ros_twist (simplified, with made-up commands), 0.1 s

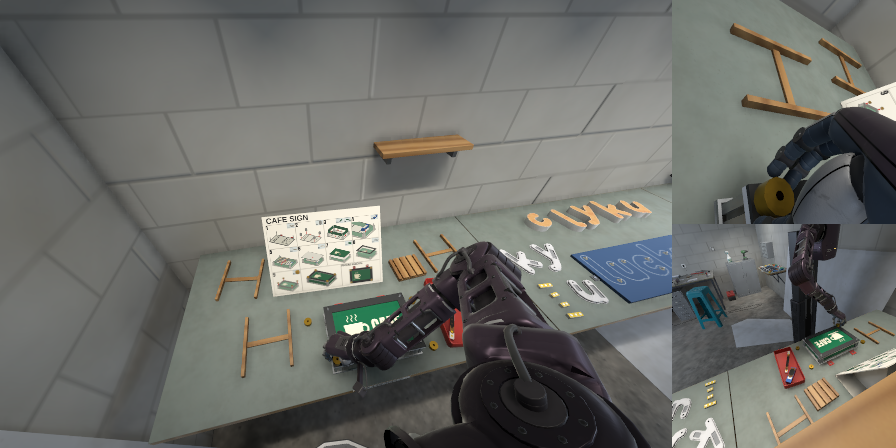R 327 -151 896, 0 0 -100, 84 55 0, 27, tips 11 17 104, 20 58 106, 5 56 105, -8 35 48, -18 35 43. Base. Head -28 42. Camera 124 -42 1607, 66 -34 -67, -47 -89 0

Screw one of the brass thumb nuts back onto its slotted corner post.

twist: {linear: {x: 0.009, y: -0.001, z: 0.004}, angular: {x: -0.02, y: 0.01, z: 2.10}}
gripper: {position: 0.028}
thumb: {thumb_x: 0.000, thumb_y: 0.000, thumb_z: 0.000}
index: {index_x: 0.000, index_y: 0.000, index_z: 0.000}
middle: {middle_x: 0.000, middle_y: 0.000, middle_z: 0.000}
ring: {ring_x: 0.000, ring_y: 0.000, ring_z: 0.000}
little: {little_x: 0.000, little_y: 0.000, little_z: 0.000}
cmd_vel: {linear: {x: 0.000, y: 0.000}, angular: {z: 0.00}}
head: {pan: 0.00, tilt: 0.00}
